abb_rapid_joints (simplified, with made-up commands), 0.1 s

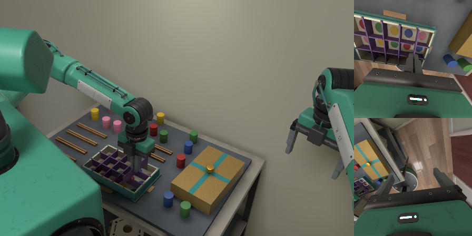R joints 101 46 -85 86 -83 103 -139, 647 -302 315, 0 0 -100, 0 -100 0, 110. L joints 89 42 -103 119 87 -79 -91, 471 154 87, -7 -1 -100, 22 -97 0, 2. Torso joints 620. Base. Camera -39 -472 858, 61 55 -58, 70 -72 5
T_ROB_R: MoveAbsJ [100.9,45.7,-84.8,85.7,-83.3,103.4,-138.9], v10, fine, tool0;
T_ROB_R: g_MoveTo 110.0;
T_ROB_L: MoveAbsJ [89.1,42.4,-102.6,118.5,86.7,-79.0,-90.9], v10, fine, tool0;
T_ROB_L: g_MoveTo 2.1;
Set_torso [620.3];
Set_base [0.0,0.0,0.0];

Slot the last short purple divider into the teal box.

T_ROB_L: MoveAbsJ [88.4,42.3,-103.0,118.4,85.8,-78.5,-90.8], v50, fine, tool0;
T_ROB_L: g_MoveTo 0.3;
Set_base [0.1,0.2,0.0];
